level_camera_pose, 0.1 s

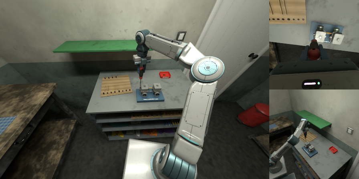R 48 382 557, 0 100 -2, 96 0 28, 31. Camera 672, 0 72 69, 100 0 0
R512596389500600498596500528031

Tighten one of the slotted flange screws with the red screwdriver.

R512596389499600498598500478023
